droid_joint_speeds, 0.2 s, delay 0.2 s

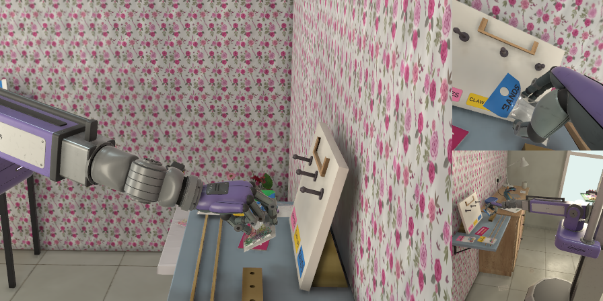R joints 15 79 44 -108 29 120, 743 -54 100, 51 34 -79, 85 -5 53, 41, tips 15 16 122, 24 71 123, 6 73 123, -9 31 76, -18 32 69. Torso joints 591. Base. Camera 905 -1092 552, -20 94 -28, 98 21 0

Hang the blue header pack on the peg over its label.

[-0.11, -0.04, -0.029, 0.26, -0.55, 0.43, 0.59, 0.000, 0.000, 0.000, 0.000, 0.000, 0.000, 0.000, 0.000, 0.000, 0.000, 0.000, 0.000, 0.000, 0.000, 0.000, 0.000, 0.000, 0.000, 0.00]
